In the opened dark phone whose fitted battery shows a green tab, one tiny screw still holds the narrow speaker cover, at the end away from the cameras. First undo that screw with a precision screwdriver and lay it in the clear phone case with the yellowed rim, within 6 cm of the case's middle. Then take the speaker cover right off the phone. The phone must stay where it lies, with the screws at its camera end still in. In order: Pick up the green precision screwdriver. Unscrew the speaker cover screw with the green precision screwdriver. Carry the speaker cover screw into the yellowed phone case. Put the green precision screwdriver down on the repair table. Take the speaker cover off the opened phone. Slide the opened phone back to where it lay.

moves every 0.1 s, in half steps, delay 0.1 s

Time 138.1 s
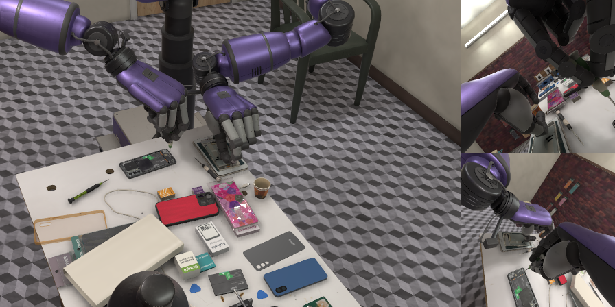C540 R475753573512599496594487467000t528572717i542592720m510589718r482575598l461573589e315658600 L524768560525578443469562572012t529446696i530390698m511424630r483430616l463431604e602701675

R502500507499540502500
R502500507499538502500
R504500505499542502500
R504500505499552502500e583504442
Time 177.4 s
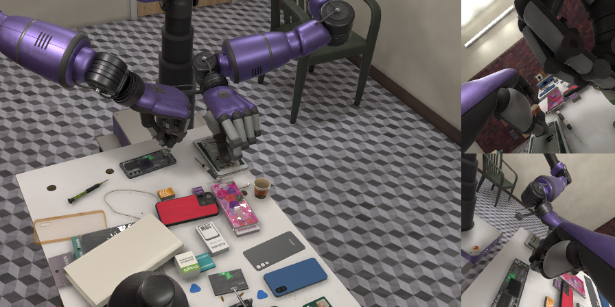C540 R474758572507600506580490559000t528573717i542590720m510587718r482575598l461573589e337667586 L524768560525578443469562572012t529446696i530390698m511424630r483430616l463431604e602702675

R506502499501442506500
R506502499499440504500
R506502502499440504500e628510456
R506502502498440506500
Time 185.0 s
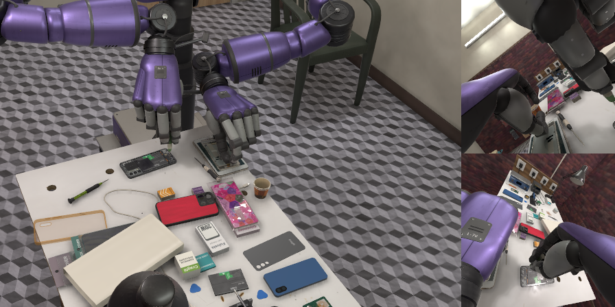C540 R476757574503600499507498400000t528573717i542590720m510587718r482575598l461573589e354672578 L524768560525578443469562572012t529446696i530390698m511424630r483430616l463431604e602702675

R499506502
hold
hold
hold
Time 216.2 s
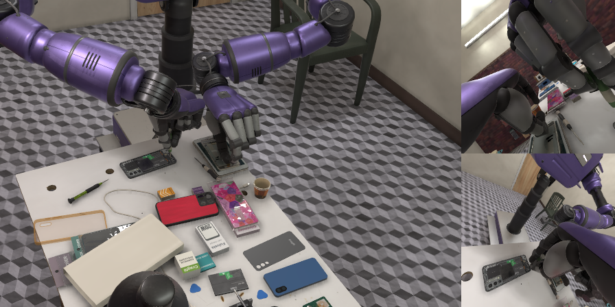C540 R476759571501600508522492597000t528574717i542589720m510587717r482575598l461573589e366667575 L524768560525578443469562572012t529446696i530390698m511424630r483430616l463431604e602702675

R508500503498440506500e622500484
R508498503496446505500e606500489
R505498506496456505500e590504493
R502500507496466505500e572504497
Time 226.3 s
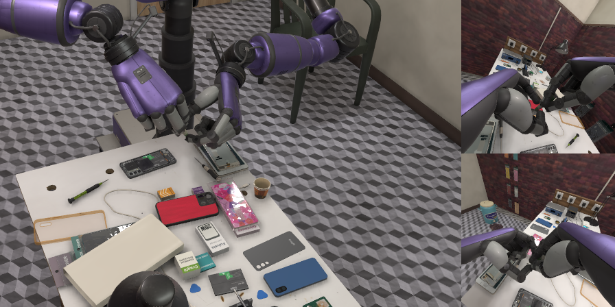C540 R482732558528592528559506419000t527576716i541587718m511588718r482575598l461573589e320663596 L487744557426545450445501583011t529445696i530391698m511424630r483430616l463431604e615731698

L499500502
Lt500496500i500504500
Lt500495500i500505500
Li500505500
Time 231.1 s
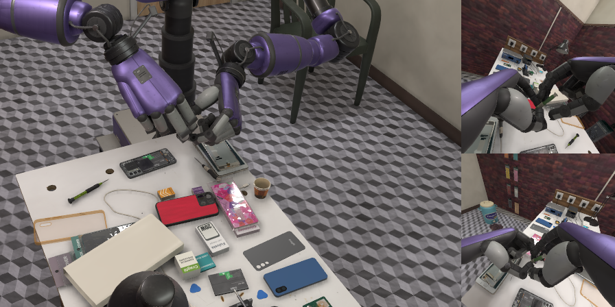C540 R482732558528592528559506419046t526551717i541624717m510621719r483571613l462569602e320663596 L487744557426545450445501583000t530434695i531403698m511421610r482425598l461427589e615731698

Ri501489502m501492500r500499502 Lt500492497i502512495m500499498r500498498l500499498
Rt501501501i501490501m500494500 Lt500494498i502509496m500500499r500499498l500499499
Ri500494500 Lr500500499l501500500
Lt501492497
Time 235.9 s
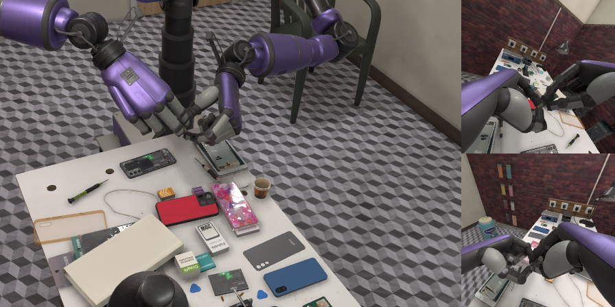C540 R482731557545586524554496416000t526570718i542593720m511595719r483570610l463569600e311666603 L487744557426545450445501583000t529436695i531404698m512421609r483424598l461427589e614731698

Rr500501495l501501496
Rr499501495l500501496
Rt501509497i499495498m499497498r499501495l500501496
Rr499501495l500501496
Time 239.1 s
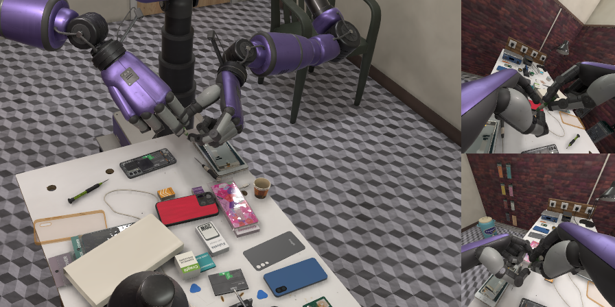C540 R482731557545586524554496416000t526571717i543593720m511594719r483575598l461574589e311666603 L490742559426545450444502583012t530446696i530390698m511424629r483430616l463432604e618729700

L531478526e534482518
L529480524e534484518
L521482518e526486512
L516488512e520488507
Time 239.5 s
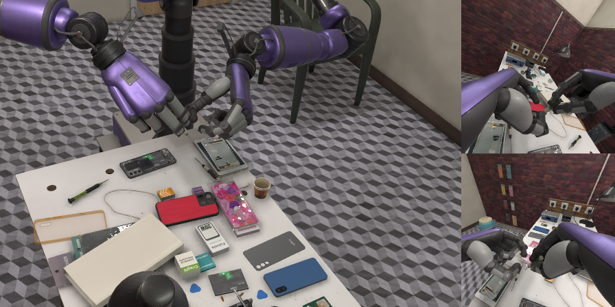C540 R482731557545586524554496416000t526571717i543593720m511594719r483575598l461574589e311666603 L496738564426545450444502583012t530446696i530390698m511424629r483430616l463432604e623727703

Le510490503
hold
L499498502
hold
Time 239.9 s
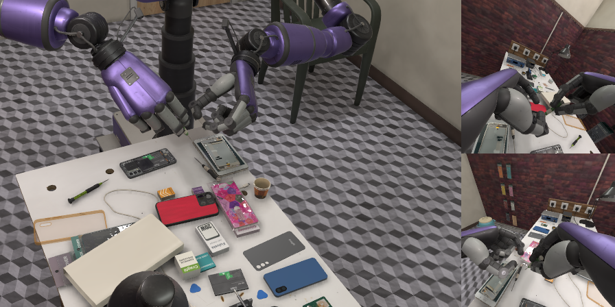C540 R482731557545586524554496416000t526571717i543593720m511594719r483575598l461574589e311666603 L498737565426545450445501583012t530446696i530390698m511424629r483430616l463432604e626726705

R499498504 L500498503498500499500
R497500508499502504500 L505498504499498492500
R494502511497506508500 L511500506500496483500
R496502515497510510500 L518500506501496476500
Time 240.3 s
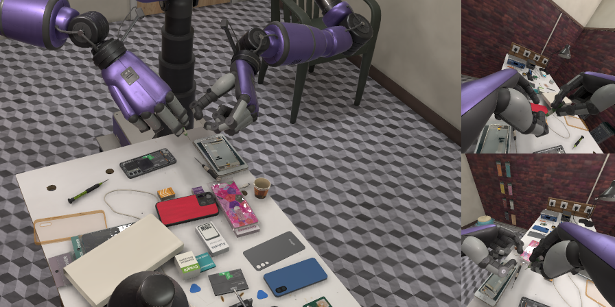C540 R482731557543587523552497415000t526571717i543593720m511594719r483575598l461574589e311666603 L500737565430549449444505582012t530446696i530390698m511424629r483430616l463432604e626724704

R494504518498512513500t502509497i498494498r499501499 L521502508501496468500e508452473
R493504520496512515500t502511497i498493498m499496498 L524502508499494464500e506448469
R491506518495512516500e543490465 L522502507500494463500
R493506520495512516500 L522504507502494464500
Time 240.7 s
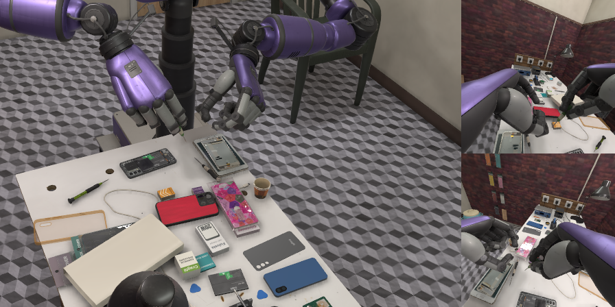C540 R480733560536592516542499409000t525572717i543593720m510594719r482575598l461574589e315664600 L507739566446564445443520579012t530446696i530390698m511424629r483430616l463432604e628715698

R494506518497512518500 L522504507502494464500
R494506518498512516500 L522502507502496464500
R493506520498510516500 L520504507502494464500e487454470
R493506520497510518500 L522506507502494464500
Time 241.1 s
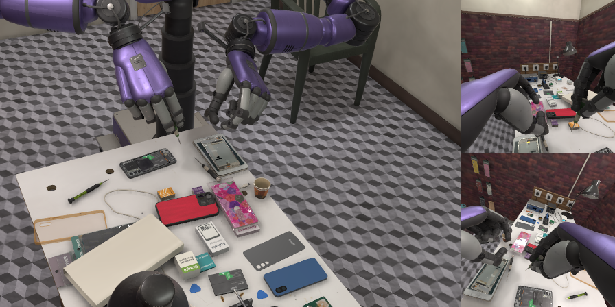C540 R478734563529595510534500406000t525572717i543592720m510594719r482575598l461574589e319663597 L513740567465574443446533577012t530446696i530390698m511424629r483430616l463432604e626709694

R494506518497512518500 L522504507502494464500
R494508518497512518500 L522508507503494465500
R494508518498510519500 L522508504502492464500e478468469
R494510518498510519500 L521508506502492464500e474468468
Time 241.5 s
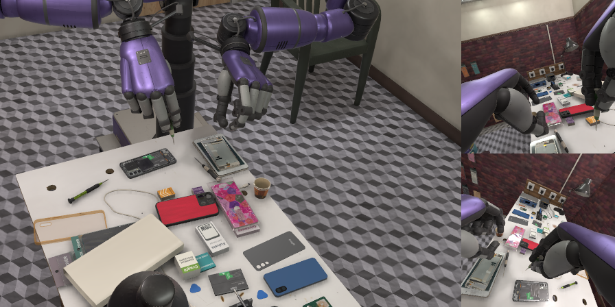C540 R475736567518598504523500403000t525572717i543592720m510594719r482575598l461574589e330661589 L521743568491581442453548574012t530446696i530390698m511424629r483430616l463432604e622700686

R496510519497512518500 L521510506502492464500e473474472
R497510520497512518500 L519518502502494464500e470480473
R497514520497512518500 L517530498502494464500e465488474
R499522522498512519500 L505552486503494470500e456508475
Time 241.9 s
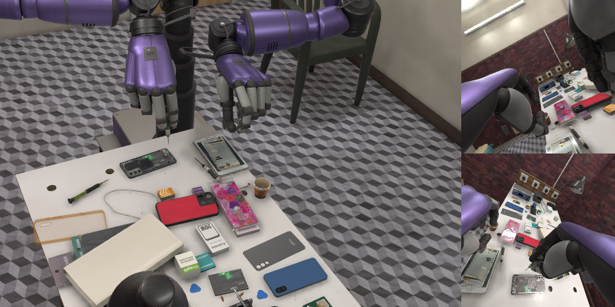C540 R474739570509600501514500401000t525572717i543592720m510594719r482575598l461574589e339660584 L526746568512580442463558572012t530446696i530390698m511424629r483430616l463432604e617695681

R503526522498512516500 L495568476501494478500e451524479
R508534519499506512500 L485574476501498488500e456536485
R512536514 L482564477e468536493
R513532512502500504500 L482552481e474534498
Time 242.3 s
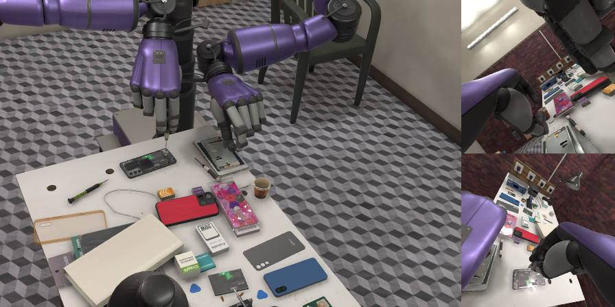C540 R474745573500600499507498400000t525572717i543592720m510594719r482575598l461574589e353660579 L526760563526578443469562572012t530446696i530390698m511424629r483430616l463432604e607698676

R511520508 L485540486e482528501
R505510506 L491520496
hold
L498498503
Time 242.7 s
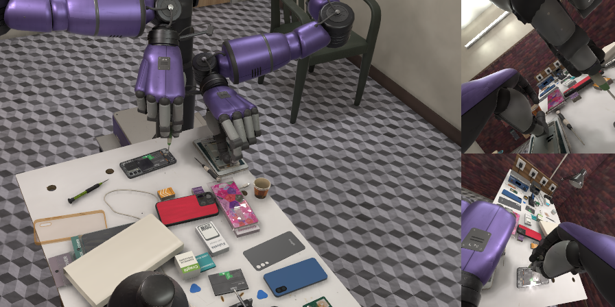C540 R476750574499600499507499400000t525572717i543592720m510594719r482575598l461574589e358663577 L524768560525578443469563572012t530446696i530390698m511424629r483430616l463432604e602703676

hold
hold
hold
R498500503497500498500
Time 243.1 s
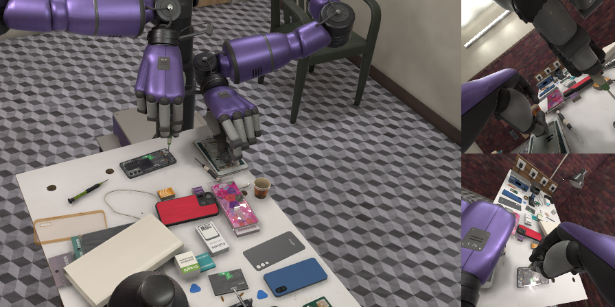C540 R476750574499600499507499400000t525572717i543592720m510594719r482575598l461574589e357663577 L524768560525578443469562572012t530446696i530390698m511424629r483430616l463432604e603703676

R498500506494500495500
R496502509490500493500
R496502509489498494500
R497502508491500496500
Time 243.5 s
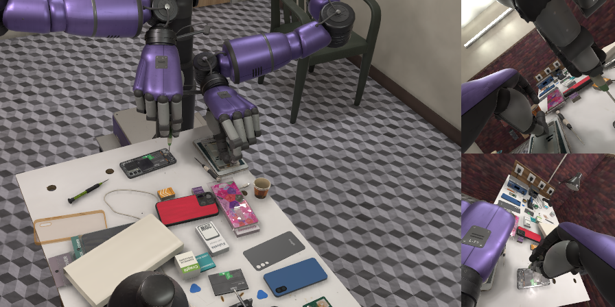C540 R476750575504600493507492401000t525572717i543592720m510594719r482575598l461574589e356665577 L524768560525578443469562572012t530446696i530390698m511424629r483430616l463432604e603703676

R498500506494500495500
R499500504
hold
hold
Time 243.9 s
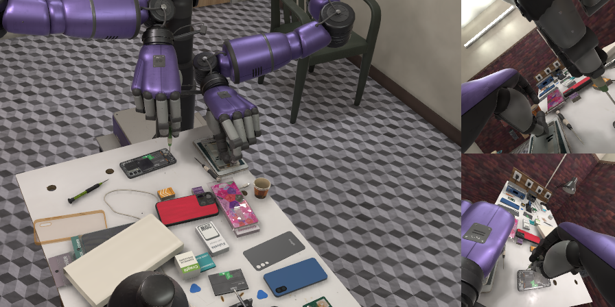C540 R476750575506599489507489401000t525572717i543592720m510594719r482575598l461574589e355666578 L524768560525578443469562572012t530446696i530390698m511424629r483430616l463432604e603703676

hold
R499508504
R498516506
R499522504
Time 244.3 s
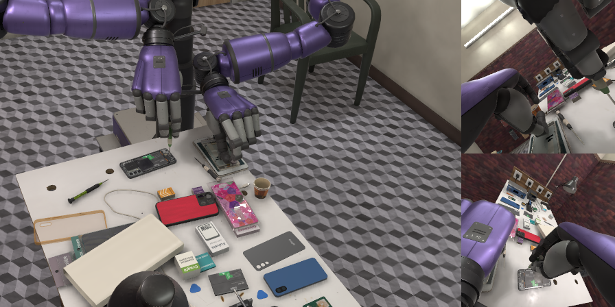C540 R476752575506599490507490401000t525572717i543592720m510594719r482575598l461574589e355666578 L524768560525578443469562572012t530446696i530390698m511424629r483430616l463432604e603703676

R500520503
R500514503
R499508502
R499504502
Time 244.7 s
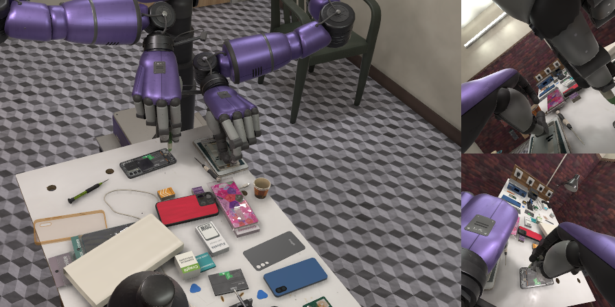C540 R476756575506599490507489401000t525572717i543592720m510594719r482575598l461574589e356669578 L524768560525578443469562572012t530446696i530390698m511424629r483430616l463432604e603703676

R499504502
R498504503
R499502504
Re510498497
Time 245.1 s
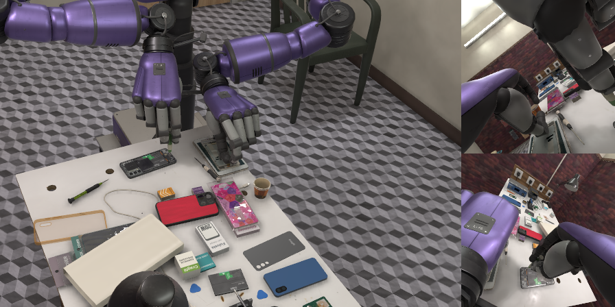C540 R476757576506599490507489401000t525572717i543592720m510594719r482575598l461574589e356670578 L524768560525578443469562572012t530446696i530390698m511424629r483430616l463432604e603703676

R499502502
hold
L499498502
R499500502
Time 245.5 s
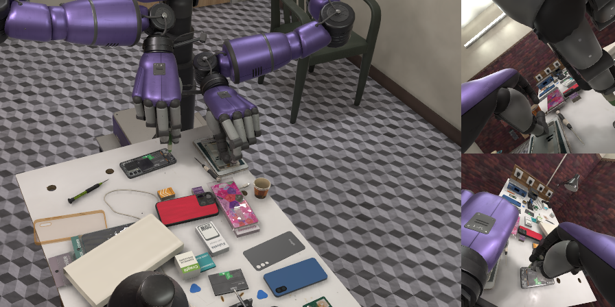C540 R476757575506599490507489401000t525573717i543592720m510594719r482575598l461574589e356669578 L524768560525578443469562572012t530446696i530390698m511424629r483430616l463432604e603703676

R500494503
R499490502
R499488502
R498492499
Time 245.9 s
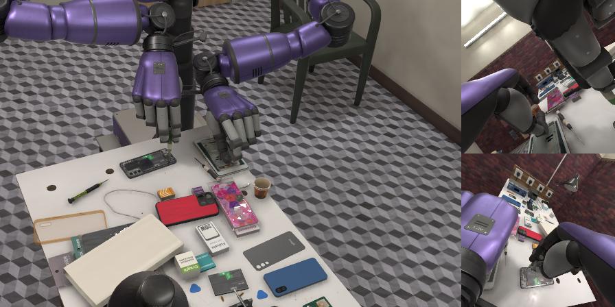C540 R476755575506599490507489401000t525573717i543592720m510594719r482575598l461574589e356668578 L524768560525578443469562572012t530446696i530390698m511424629r483430616l463432604e603703676

R498500499
R499506502
R499508504
R500506503
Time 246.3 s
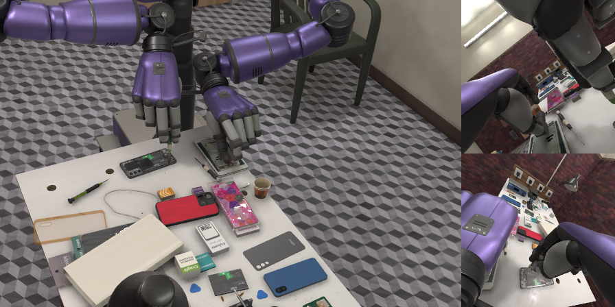C540 R476756575506599490507490401000t525573717i543592720m510594719r482575598l461574589e355669578 L524768560525578443469562572012t530446696i530390698m511424629r483430616l463432604e603703676

hold
hold
R498504503
hold
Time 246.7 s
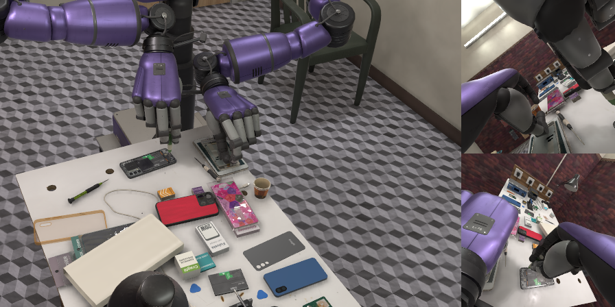C540 R476757575506599490507489401000t525573717i543592720m510594719r482575598l461574589e355669578 L524768560525578443469562572012t530446696i530390698m511424629r483430616l463432604e603703676

hold
R498500503
R498498503
R499494502
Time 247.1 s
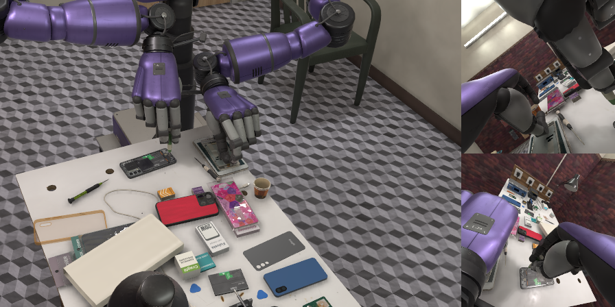C540 R476756575506599490507489401000t525573717i543592720m510594719r482575598l461574589e355669578 L524768560525578443469562572012t530446696i530390698m511424629r483430616l463432604e603703676

R500490503t502508498i498494498m500497499
R500488503
R500486503t502506498i498495498m500498499
R499482502
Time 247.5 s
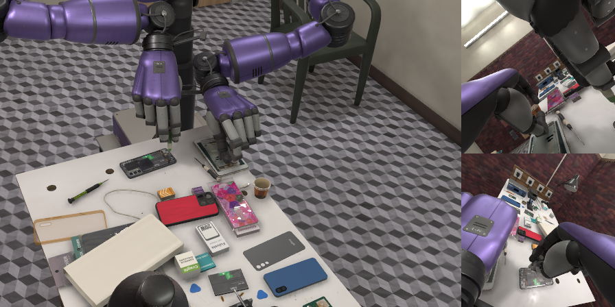C540 R476754575506599490507489401000t525573717i543593720m510594719r482575598l461574589e355668578 L524768560525578443469562572012t530446696i530390698m511424629r483430616l463432604e603703676

R499482502
R500484503e510488497
R500488503e510492497
R500492503
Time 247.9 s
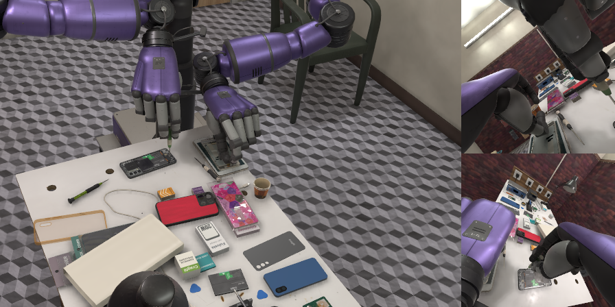C540 R476751575506599490507489401000t525572717i542593720m510594719r482575598l461574589e355666578 L524768560525578443469562572012t530446696i530390698m511424629r483430616l463432604e603703676

hold
hold
R500498503
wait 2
R497476500
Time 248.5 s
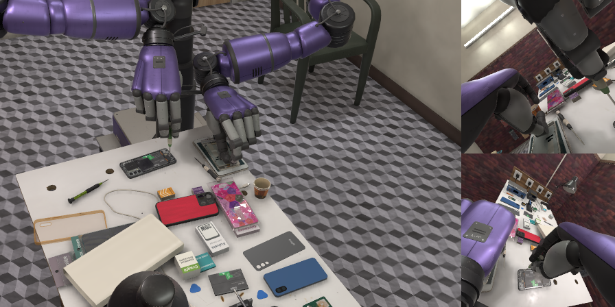C540 R476751575506599490507489401000t525572717i542593720m510594719r482575598l461574589e355666578 L524768560525578443469562572012t530446696i530390698m511424629r483430616l463432604e603703676

R494458495500498500500
R474460475500488500500
R453476453500478500500t502508498i498494498m500497499e397486545
R439490437501474498500t502509497e372492562
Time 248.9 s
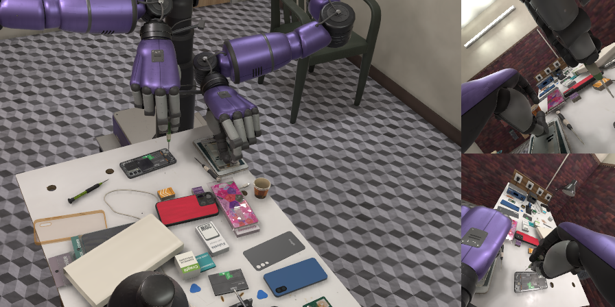C540 R472744571505599490514489402000t525572717i542593720m510594719r482575598l461574589e343662583 L524768560525578443469562572012t530446696i530390698m511424629r483430616l463432604e603703676

R435494434501474496500t502510497i498493498m500496498
R433496433499474494500
R431496431496474495500
R431498429496474495500
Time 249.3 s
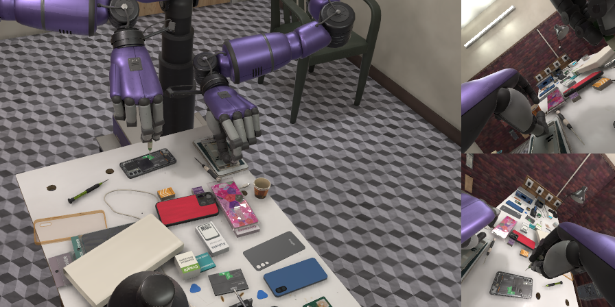C540 R459744557506600493535491407000t525573717i542593720m510594719r482575598l461574589e316662599 L524768560525578443469562572012t530446696i530390698m511424629r483430616l463432604e603703676

R431498429496474495500
R431496429496474495500
R430498430496474495500
R430498430496476495500
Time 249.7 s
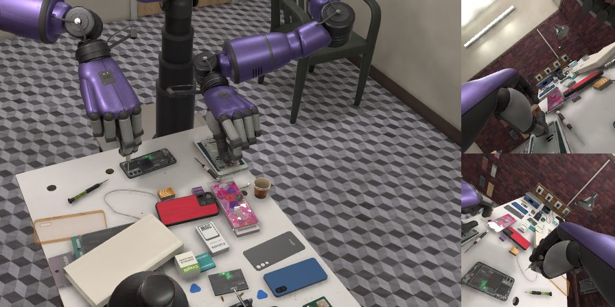C540 R447744543507600495553492415000t525573717i542592720m510594719r482575598l461574589e303664611 L524768560525578443469562572012t530446696i530390698m511424629r483430616l463432604e603703676

R433498430496478495500
R434498431496478495500
R436500435497478498500
R436500435497478498500
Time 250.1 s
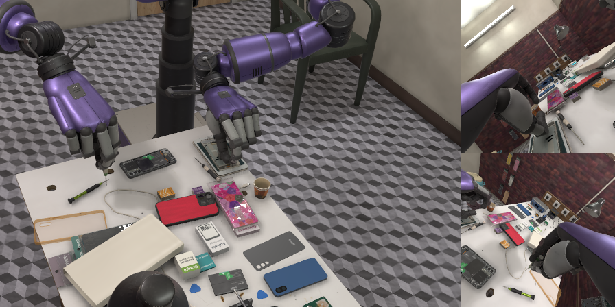C540 R432744526510599497571490430000t525573717i542592720m510594719r482575598l461574589e296664620 L524768560525578443469562572012t530446696i530390698m511424629r483430616l463432604e603703676

R439498435497478498500e518496476
R441502439498480499500e524496468
R448510446497484500500e530500463
R458524459497488500500e530504463
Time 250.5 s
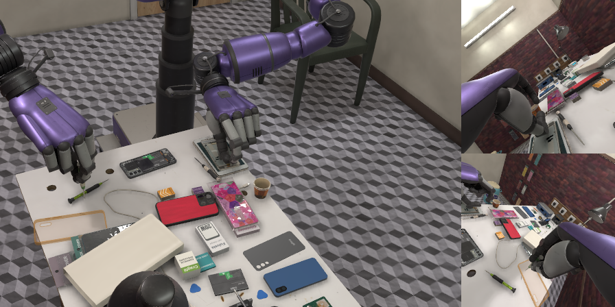C540 R421744514512599499582489444000t525573717i542592720m510594719r482575598l461574589e297664619 L524768560524578443469562572012t530446696i530390698m511424629r483430616l463432604e603703676

R480532477497494500500
R494534495
R499520504
hold
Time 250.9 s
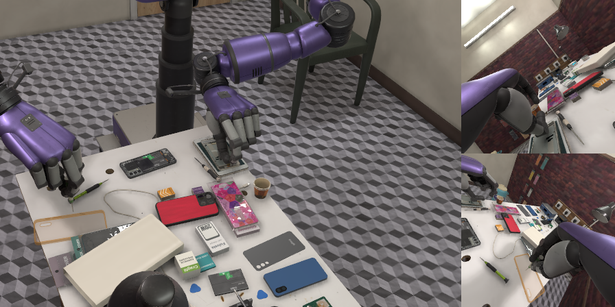C540 R415752508513599500586489449000t525573717i542592720m510594719r482575598l461574589e299665616 L524768560525578443469562572012t530446696i530390698m511424629r483430616l463432604e603703676

R498496503
hold
Rt502507498i498495498m500498499
Rt502506498
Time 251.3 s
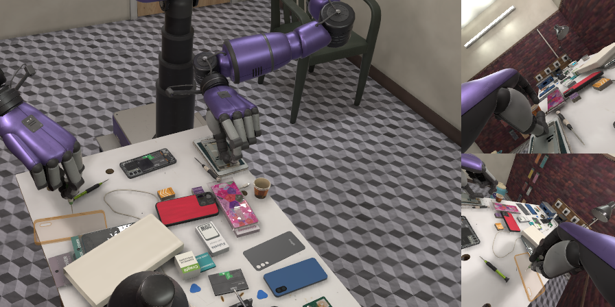C540 R415751508512599498585489449000t525573717i542592720m510594719r482575598l461574589e298665617 L524768560525578443469562572012t530446696i530390698m511424629r483430616l463432604e603703676

hold
hold
hold
R498500509
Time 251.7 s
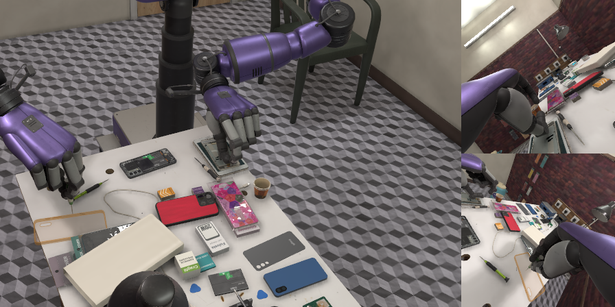C540 R415752508512599498585489449000t525572717i542593720m510594719r482575598l461574589e298665617 L524768560525578443469562572012t530446696i530390698m511424629r483430616l463432604e603703676

R498504513
R499508512
R498510506t502508498i498494498m500497499
R499510502t502507498m500498499
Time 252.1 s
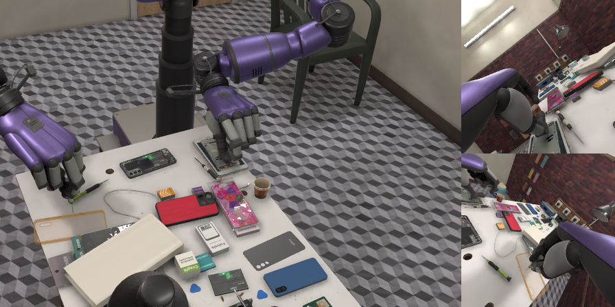C540 R415753510512599498585489449000t525572717i542593720m510594719r482575598l461574589e298665618 L524768560525578443469562572012t530446696i530390698m511424629r483430616l463432604e603703676

R499510502
R498508503i499494498
R498508503
R499506502
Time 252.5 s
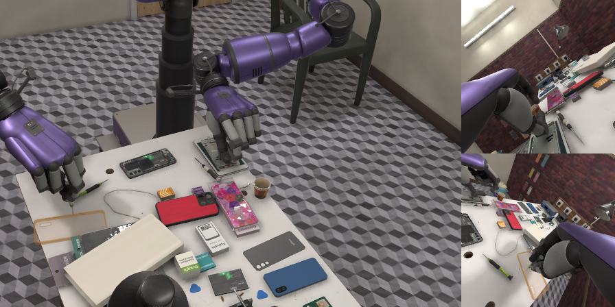C540 R415756510512599499585489449000t525572717i542593720m510594719r482575598l461574589e298665617 L524768560525578443469562572012t530446696i530390698m511424629r483430616l463432604e603703676

R500502503
R500498507
R497496510
R496494509
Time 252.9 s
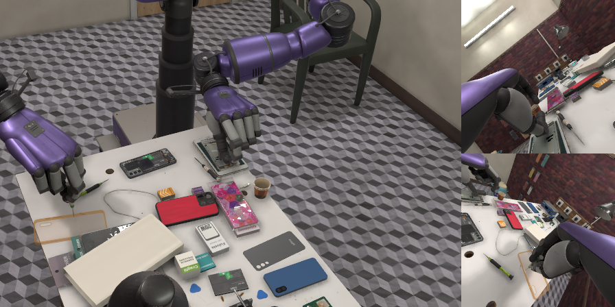C540 R415757510512599499585489449000t525572717i543592720m510594719r482575598l461574589e298666618 L524768560525578443469562572012t530446696i530390698m511424629r483430616l463432604e603703676

R497494510
R496496512t502508498i498494498m500497499
R496496512t502507498i498495498
R496496512
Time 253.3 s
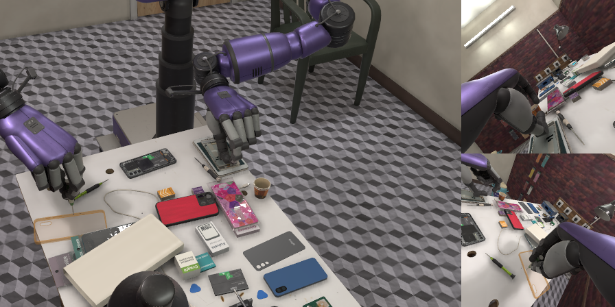C540 R414756512512599498585489449000t525572717i542592720m510594719r482575598l461574589e296666620 L524768560525578443469562572012t530446696i530390698m511424629r483430616l463432604e603703676

R496496512
R496496512
R497496510
R497496510
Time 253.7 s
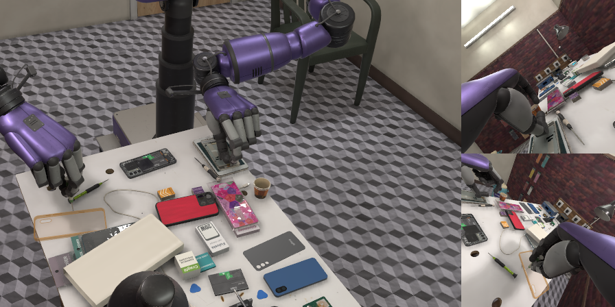C540 R414755514512599498585489449000t525572717i542593720m510594719r482575598l461574589e295666621 L524768560525578443469562572012t530446696i530390698m511424629r483430616l463432604e603703676

R497494510
R497488510
R496484509
R498488506
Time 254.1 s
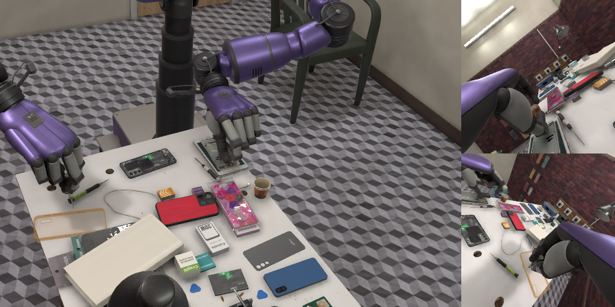C540 R413754516512599498585489449000t525572717i542593720m510594719r482575598l461574589e294666622 L524768560525578443469562572012t530446696i530390698m511424629r483430616l463432604e603703676

R499494504
hold
R499498502
hold
hold
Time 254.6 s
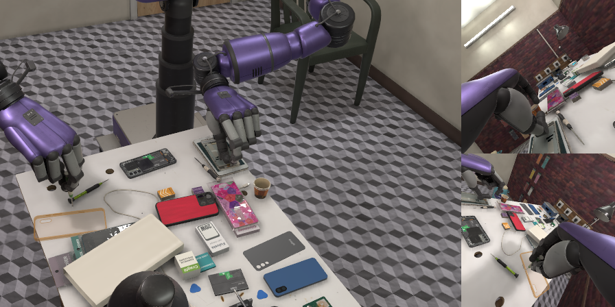C540 R413753516512599498585489449000t525572717i542593720m510594719r482575598l461574589e294665623 L524768560525578443469562572012t530446696i530390698m511424629r483430616l463432604e603703676

R497494510
R493492520
R492490524
R494492525t502508498i498494498
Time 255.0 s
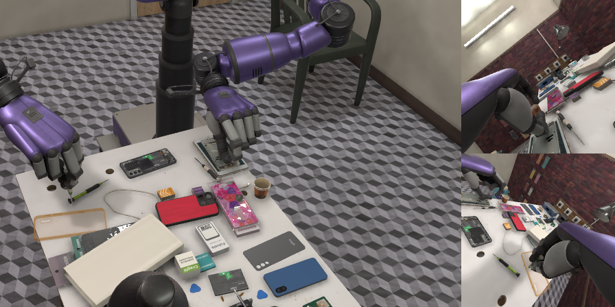C540 R412752520512599498585489449000t525572717i542593720m510594719r482575598l461574589e292665626 L524768560525578443469562572012t530446696i530390698m511424629r483430616l463432604e603703676

R494496521t502509497i498493498
R494498515t502510497m500496498
R496496509
Rt502508497m500497498
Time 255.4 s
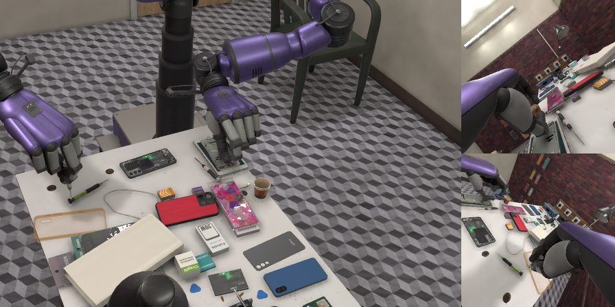C540 R411752523512599498585488449000t525573717i542593720m510594719r482575598l461574589e290665628 L524768560525578443469562572012t530446696i530390698m511424629r483430616l463432604e603703676

R500498503t502506498i498495498m500498499
hold
hold
hold
